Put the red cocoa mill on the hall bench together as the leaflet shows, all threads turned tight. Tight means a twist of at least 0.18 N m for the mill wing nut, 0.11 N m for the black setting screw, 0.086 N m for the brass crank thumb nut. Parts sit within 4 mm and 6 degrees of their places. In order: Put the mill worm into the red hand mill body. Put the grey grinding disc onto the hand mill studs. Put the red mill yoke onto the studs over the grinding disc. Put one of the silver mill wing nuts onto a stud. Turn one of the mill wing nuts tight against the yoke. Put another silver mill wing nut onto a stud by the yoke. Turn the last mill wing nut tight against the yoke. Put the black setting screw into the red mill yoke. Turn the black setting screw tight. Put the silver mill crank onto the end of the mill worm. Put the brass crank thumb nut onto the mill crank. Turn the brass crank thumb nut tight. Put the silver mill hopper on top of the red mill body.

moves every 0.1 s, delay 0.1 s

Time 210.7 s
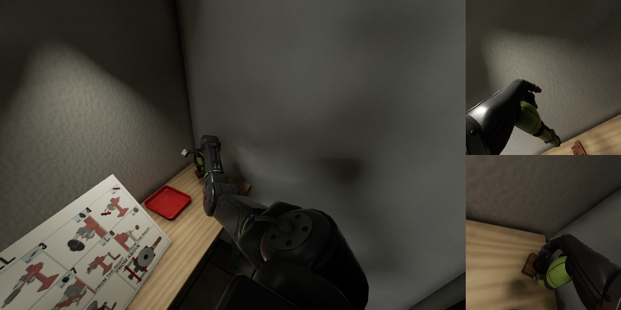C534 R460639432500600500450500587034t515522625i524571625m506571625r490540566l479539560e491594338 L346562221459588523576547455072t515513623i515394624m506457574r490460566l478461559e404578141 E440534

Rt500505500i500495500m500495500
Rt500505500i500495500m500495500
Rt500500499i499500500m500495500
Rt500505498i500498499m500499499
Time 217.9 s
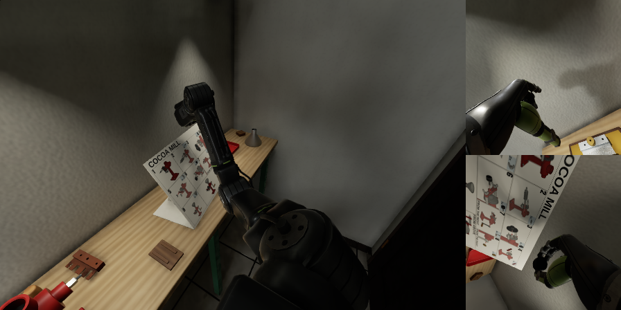C534 R464566419520537591411546501024t515527624i525567625m506565625r490543556l478541551e500593340 L346562221459588523576547455072t515513623i515394624m506457574r490460566l478461559e402578137 E440534

B496570500
B496570500
B496570501
B496571501
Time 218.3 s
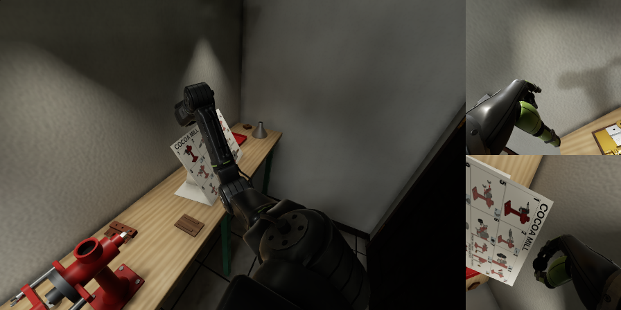C534 R464566419520537591411546501024t515527624i525567625m506565625r490543556l478541551e502593343 L346562221459588523576547455072t515513623i515394624m506457574r490460566l478461559e403578141 E440534

B496570500
B496569499
B496568500
B496567500
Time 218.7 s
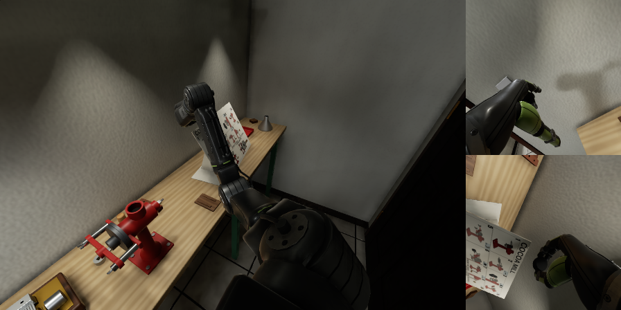C534 R464566419520537591411546501024t515527624i525567625m506565625r490543556l478541551e502593343 L346562221460588524576547455072t515513623i515394624m506457574r490460566l478461559e404578141 E440534

R501499500 B496566500
B496566500
B496564500
B496562500
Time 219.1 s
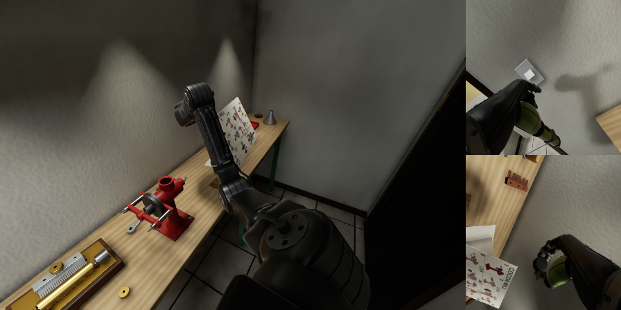C534 R464566419520537591411546501024t515527624i525567625m506565625r490543556l478541551e500593340 L346562221460588523576547455072t515513623i515394624m506457574r490460566l478461559e402578138 E440534

B496561500
B496560500
Rt504521494i497486496 B497557500
B497554500
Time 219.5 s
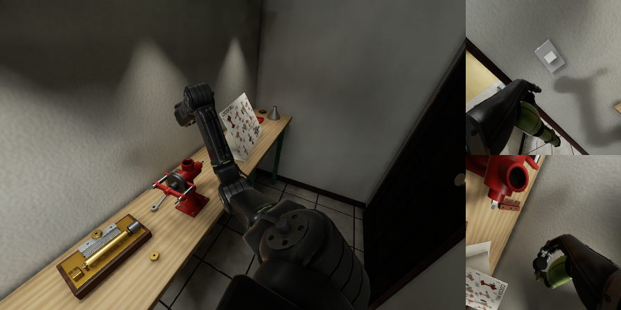C534 R464566419520537591411546501024t515527624i525567625m506565625r490543556l478541551e502593343 L346562221459588523576547455072t515513623i515394624m506457574r490460566l478461559e403578141 E440534

B497552500
B497551500
B497548500
B497545500
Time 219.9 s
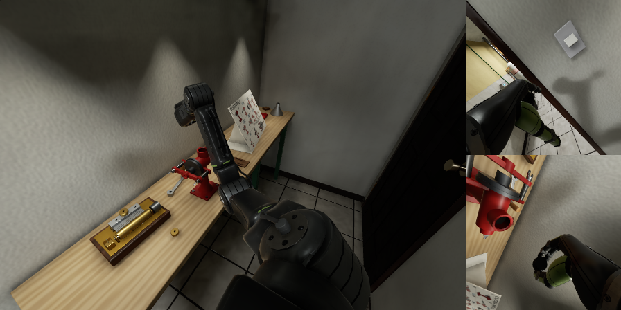C534 R464566419520537591411546501024t516527624i524567626m506564625r490543556l478541551e502593343 L346562221459588523576547455072t515513623i515394624m506457574r490460566l478461559e403578141 E440534

Rt501522493 B498542500
B498540500
B498537500
B498534500
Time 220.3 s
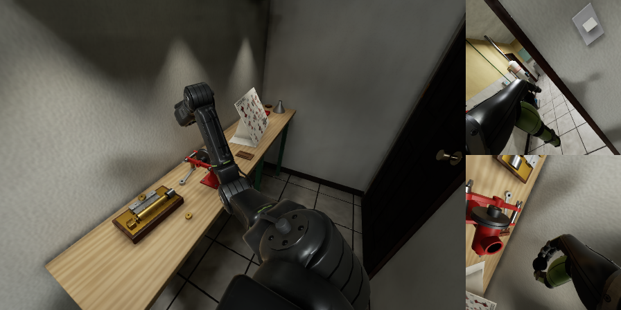C534 R464566419520537591411546502024t516527624i524567626m506564625r490543556l478541551e502593343 L346562221460588524576547455072t515513623i515394624m506457574r490460566l478461559e404578141 E440534

B498531500
B498527500
B498524500
B499521500
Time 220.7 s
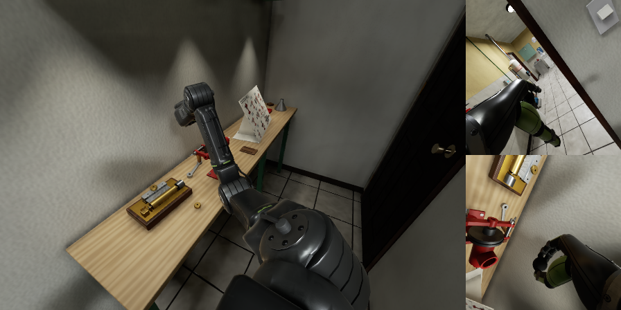C534 R464565419520537591411546502024t515527624i524567626m506564625r490543556l478541551e502593344 L346562221460588524576547455072t515513623i515394624m506457574r490460566l478461559e404578141 E440534

B499517500
B499514500
B499511500
B500508500
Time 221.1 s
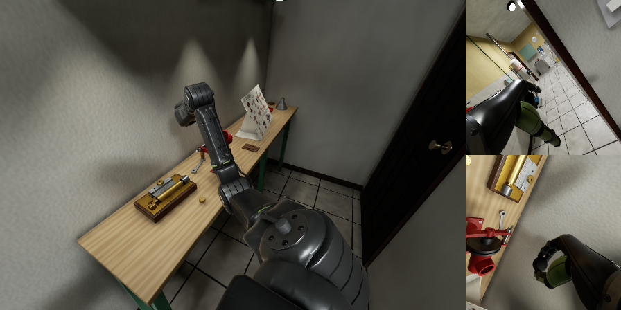C534 R464566419521537591411546502024t515527624i524567626m506564625r490543556l478541551e502593343 L346562221460588524576547455072t515513623i515394624m506457574r490460566l478461559e404578141 E440534

hold
hold
hold
hold
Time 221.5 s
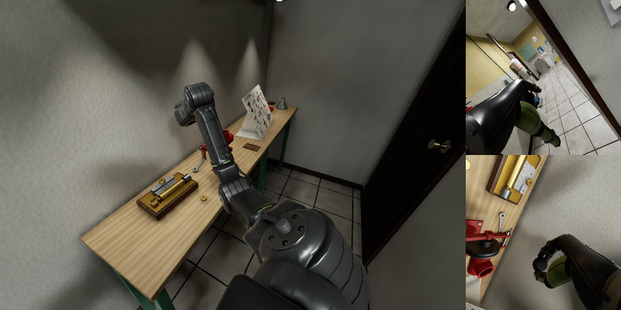C534 R464566419520537591411546502024t515527624i524567626m506564625r490543556l478541551e502593343 L346562221460588524576547455072t515513623i515394624m506457574r490460566l478461559e404578141 E440534

hold
hold
R500511494502502495500
R500526490503504489500
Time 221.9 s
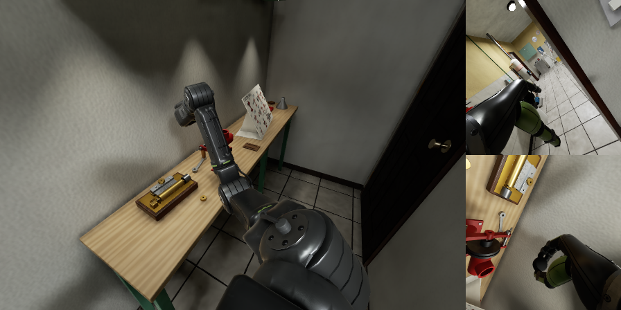C534 R464566419521536591411546502024t515527624i524567626m505564625r490543556l478541551e502595342 L346562221459588523576547455072t515513623i515394624m506457574r490460566l478461559e403578141 E440534

R500540486504505483500t501522493
R501547483505506480500
R501550482505507479500
R501550482505507479500e509522483
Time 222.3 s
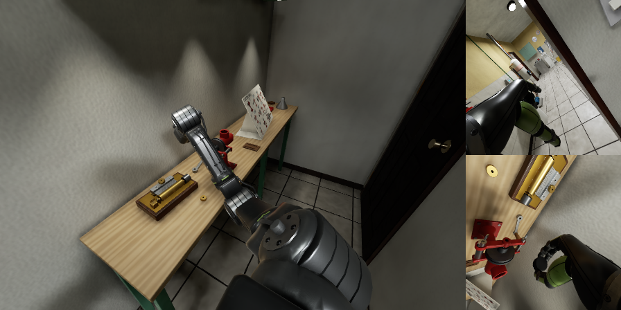C534 R465584412537523590427568512024t515527624i524567626m505564625r490543556l478541551e509605337 L346562221459588523576547455072t515513623i515394624m506457574r490460566l478461559e403578141 E440534

R502552484506507479500
R504549488505507480500
R508531500503505486500
R510513510501502494500
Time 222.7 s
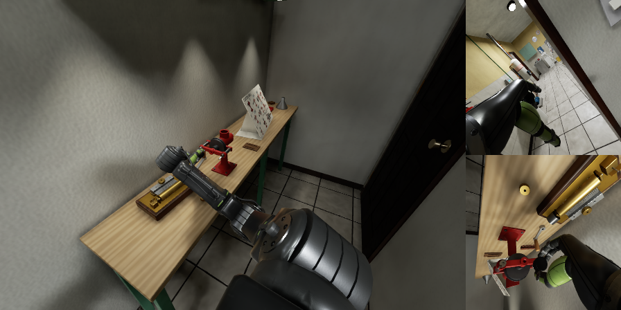C534 R466603407549504587451584523024t515527624i524567626m505564625r490543556l478541551e511611332 L346562221459588523576547455072t515513623i515394624m506457574r490460566l478461559e403577141 E440534

R507503509
R503500503500500500500
hold
hold
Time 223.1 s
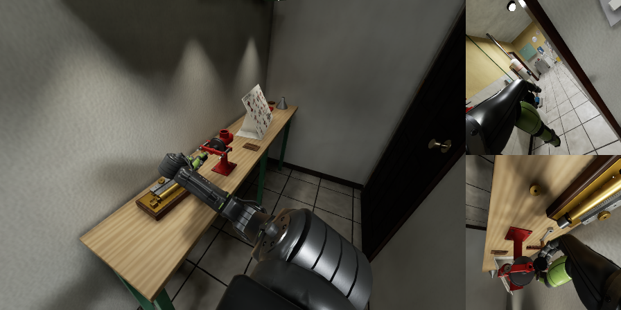C534 R468606409551500586456586526024t515527624i524567625m505564625r490543556l478541551e513610332 L346562221459588523576547455072t515513623i515394624m506457574r490460566l478461559e403577141 E440534

R501499500
R502499501
R503500502
R504500503
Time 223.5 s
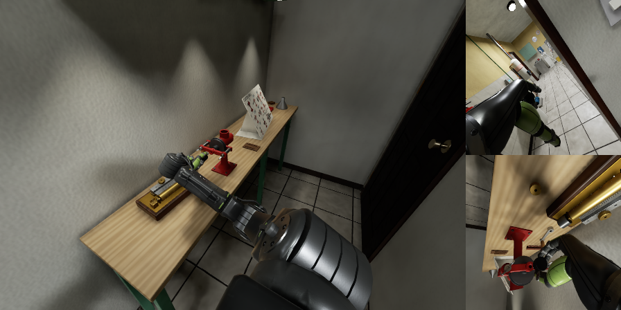C534 R469606410550500586456586525024t515527624i524567625m505564625r490543556l478541551e513610332 L346562221459588523576547455072t515513623i515394624m506457574r490460566l478461559e403577141 E440534

R504500504
R504499505
R504499505
R504499504499499501500
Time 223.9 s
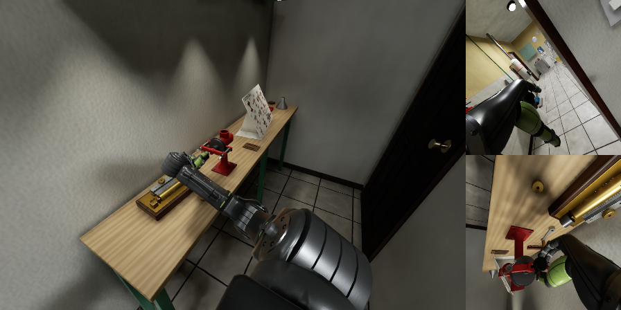C534 R470607412551500586456586525024t515527624i524567626m505564625r490543556l478541551e514610332 L346562221459588523576547455072t515513623i515394624m506457574r490460566l478461559e403577141 E440534

R504500504
R503499504500500500500
R503499504
R503499504
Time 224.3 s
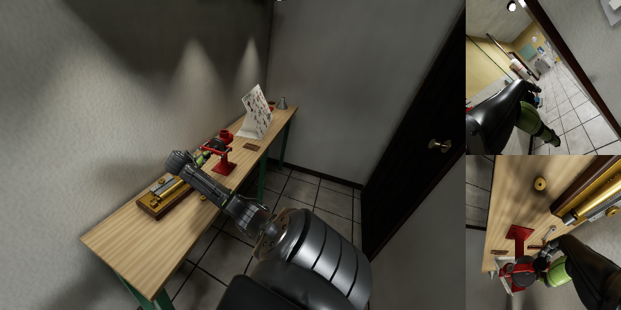C534 R471607414550501587455586525024t515527624i524567625m505565625r490543556l478541551e515610333 L346562221459588523576547455072t515513623i515394624m506457574r490460566l478461559e403578141 E440534

R504498505
R505498505
R504498505
R504498505
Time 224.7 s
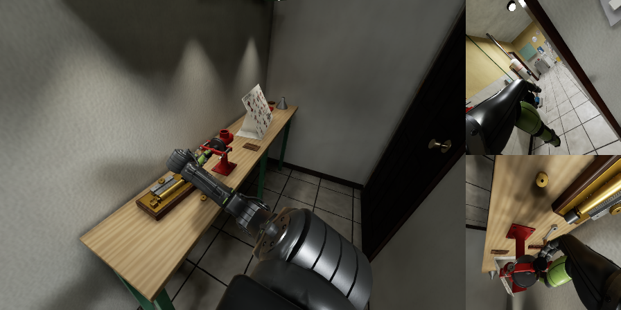C534 R473607416550501587455586524024t515527624i524567626m505565625r490543556l478541551e515609333 L346562221459588523576547455072t515513623i515394624m506457574r490460566l478461559e403577141 E440534

R504498504
R504498503
R503498503t502520494i498485495
R501498499
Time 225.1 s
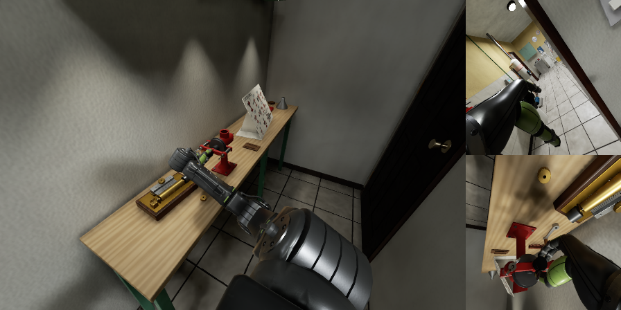C534 R474607418550501587455586524023t514528624i524567626m505565625r490543556l478541551e516608334 L346562221460588523576547455072t515513623i515394624m506457574r490460566l478461559e404577141 E440534

hold
hold
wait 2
R501498499
R501498499503500504500
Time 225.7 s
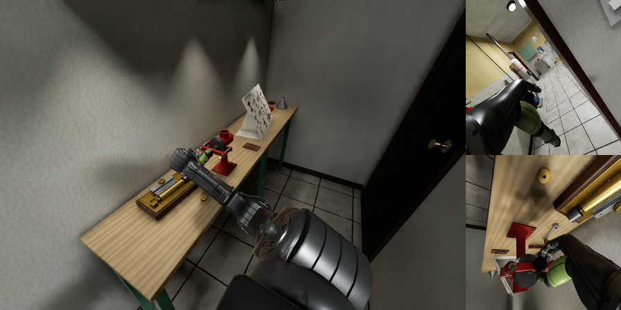C534 R473607417550501587455586524023t514528624i524567625m505565625r490543556l478541551e516609334 L346562221459588523576547455072t515513623i515394624m506457574r490460566l478461559e403577141 E440534

R501497499507500513500
R501497499511500520500
R501497499513500522500
R501497499510500518500
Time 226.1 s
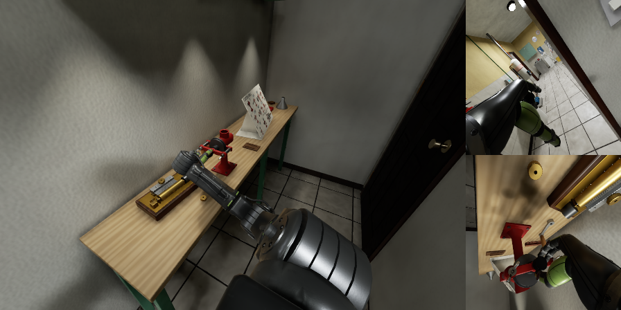C534 R473607417550501587439571534023t514528624i524567625m506565625r490543556l478541551e521613330 L346562221459588523576547455072t515513623i515394624m506457574r490460566l478461559e403577141 E440534

R501497499505500509500
hold
R501498499501500500500
hold
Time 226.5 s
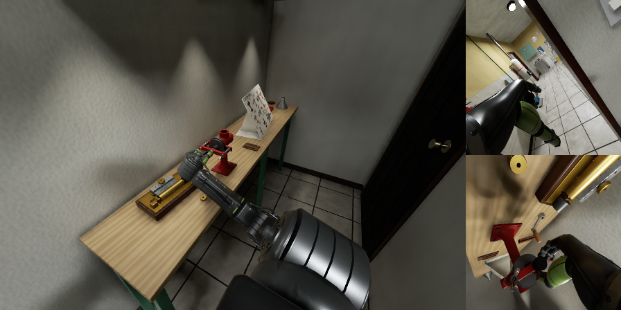C534 R473607417549502587431561538023t515528624i524567625m506565625r490543556l478541551e522614328 L346562221459588523576547455072t515513623i515394624m506457574r490460566l478461559e403577141 E440534

hold
R500497497
R499497496
R499498496
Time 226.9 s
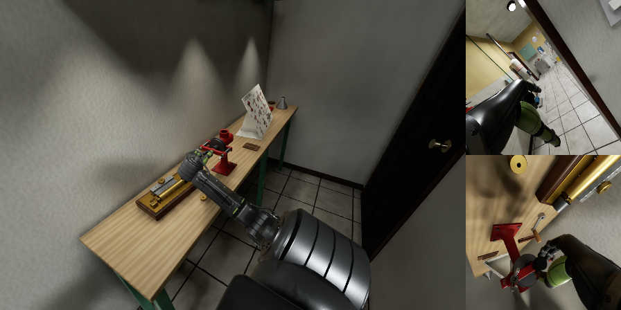C534 R473607417550501587431561539023t515528624i524567625m506565625r490543556l478541551e523614328 L346562221459588523576547455072t515513623i515394624m506457574r490460566l478461559e403577140 E440534

hold
hold
R498498495t501510498i498492498m500496499
R498498494t500499500i500499500m500499500
Rt500498500i500502500m500502500
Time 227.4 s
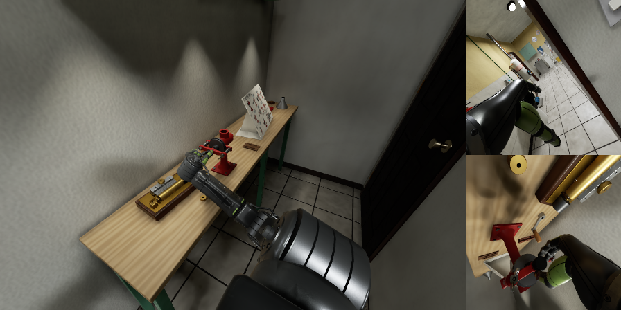C535 R473607417550501587431561539024t514527624i524568626m506565625r490543556l478541551e522614327 L346562221459588523576547455072t515513623i515394624m506457574r490460566l478461559e403577140 E440534

Rt500496500i500504500m500504500
Rt500490500i500509499m500511499r500499502l500499501
R500500499498500497500t500489500i499512499m500513499r500498506l500498505
R502500501492500485500i499508500m500510500r500499504l500499504
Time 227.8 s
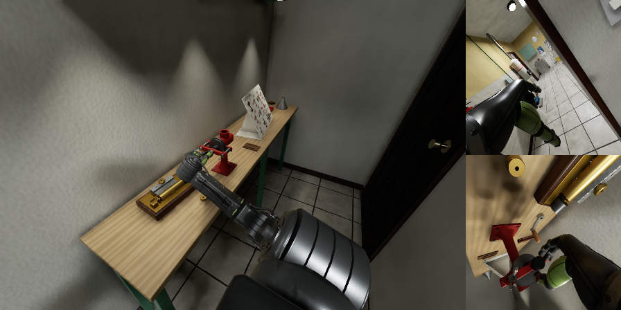C534 R473607416549501587431561539038t514521624i524575625m506573625r490542557l478541551e522615328 L346562221459588523576547455072t515513623i515394624m506457574r490460566l478461559e403577141 E440534

R503500502485500472500i499503500m501504500r500499503l500499503
R503500502481500466500t501498500i500499500r500499505l501499504
R502500501480500464500l501499504
R502499500481500464500r500500504l501500504
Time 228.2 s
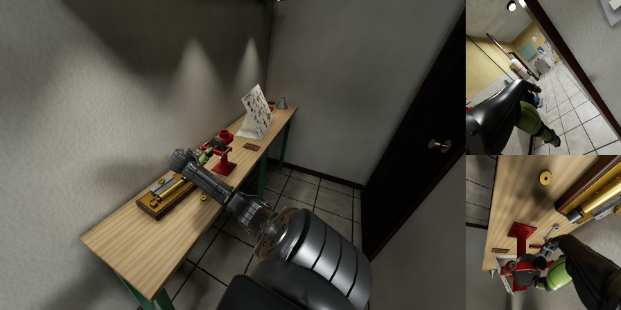C534 R473607417550500587463591521050t515515624i524580625m506579625r490540563l478539557e516608334 L346562221459588523576547455072t515513623i515394624m506457574r490460566l478461559e403578141 E440534

R501500500483501468500
R495510504489501480500r500500501
R488518507
R495512502
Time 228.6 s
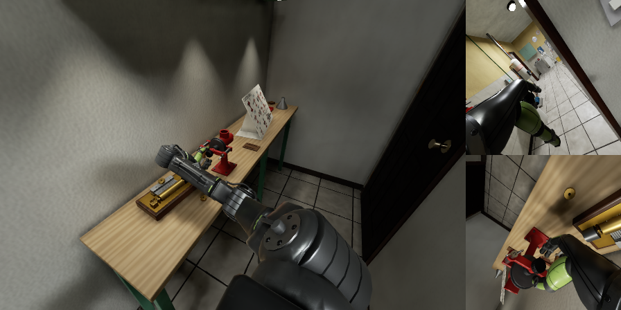C534 R471611419551499586501600501051t515514624i524580625m507579625r490540566l479539559e503600339 L346562221459588523576547455072t515513623i515394624m506457574r490460566l478461559e403577141 E440534

R507501496
R514498492t500502500
R516499492t502504500
R516502492t504505500e513509496
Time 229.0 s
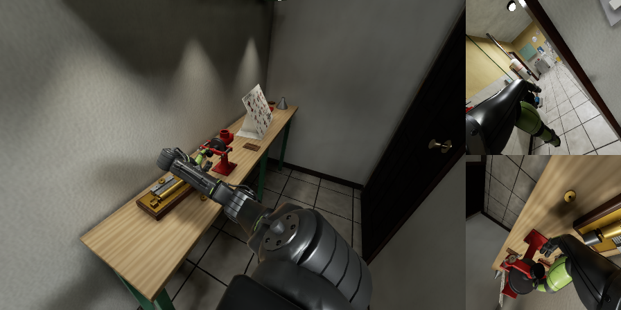C534 R474612417550499586500600501054t512510624i524580625m507579625r490540566l479539559e507601339 L347562221459588524576547455072t515513623i515394624m506457574r490460566l478461559e404577141 E440534

R514500492t504506500
R511480494500500500500t502505500
R507460496t500501500
R498470501t499499500
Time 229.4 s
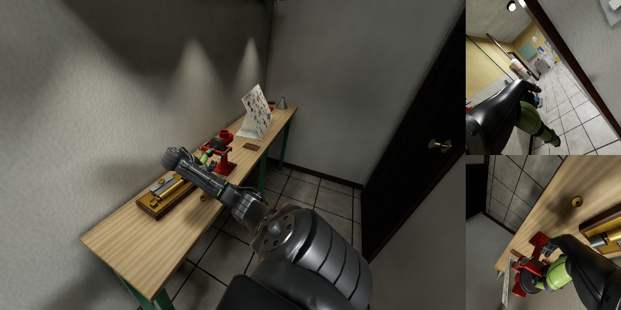C534 R479606414550499586501600501049t516516624i524580625m507579625r490540566l479539560e512603338 L346562221459588523576547455072t515513623i515394624m506457574r490460566l478461559e403577141 E440534

R488492506
R482500510m499498500
R479498512m497494500
R479494512m497490499
